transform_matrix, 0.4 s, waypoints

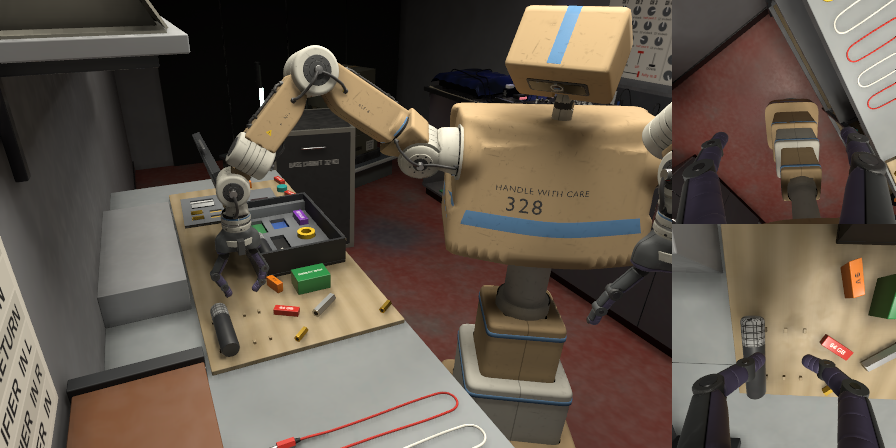R 218 -649 99, 2 -1 -100, -49 87 -2, 42, tips 0 -30 146, 0 29 146. L 406 59 228, 0 0 -100, 0 -100 0, 126, tips 0 75 146, 0 -74 147. Base. Camera 1051 -323 686, -89 -13 -45, -14 99 -1
right matrix: -0.870 -0.493 0.020 0.218 -0.493 0.870 -0.012 -0.649 -0.011 -0.021 -1.000 0.099; gripper: 0.042; thumb: 0.000 -0.030 0.146; index: 0.000 0.029 0.146
left matrix: 1.000 -0.001 0.000 0.406 -0.001 -1.000 0.001 0.059 0.000 -0.001 -1.000 0.228; gripper: 0.126; thumb: 0.000 0.075 0.146; index: 0.000 -0.074 0.147
base: 0.000 0.000 0.000

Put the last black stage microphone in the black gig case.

right matrix: -0.866 -0.501 0.000 0.272 -0.501 0.866 -0.005 -0.677 0.002 -0.004 -1.000 0.101
left matrix: 1.000 -0.001 -0.001 0.406 -0.001 -1.000 0.003 0.059 -0.001 -0.003 -1.000 0.228
